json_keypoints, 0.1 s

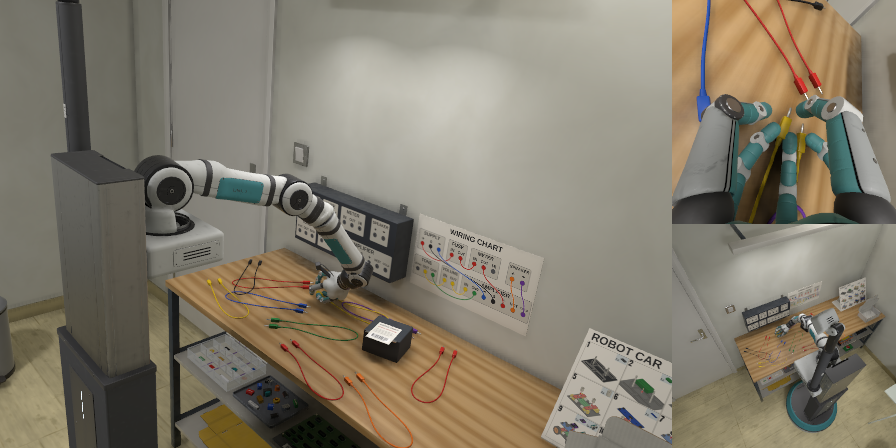R 706 83 788, 9 76 -64, 92 -31 -24, 40, tips 0 -37 146, 35 -11 147, 21 30 146, 2 10 144, -6 -11 145. Base. Camera -531 -1158 1688, 67 66 -34, 72 -69 9
{"arm": {"points": [695.4, -8.0, 864.6, 678.5, 92.6, 794.7, 733.4, 74.3, 780.5], "thumb": [0.0, -36.5, 146.3], "index": [34.7, -11.3, 146.7], "middle": [21.4, 29.7, 146.4], "ring": [1.9, 10.1, 143.8], "little": [-6.0, -11.2, 145.2]}, "base": [0.0, 0.0, 0.000]}

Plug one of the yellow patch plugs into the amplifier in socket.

{"arm": {"points": [695.5, -8.0, 864.5, 685.5, 90.3, 792.8, 726.6, 76.5, 782.2], "thumb": [0.0, -36.6, 146.3], "index": [34.6, -11.1, 146.6], "middle": [21.4, 29.9, 146.4], "ring": [-1.5, -1.4, 139.3], "little": [-2.2, 1.9, 141.1]}, "base": [-0.2, 0.2, 0.000]}
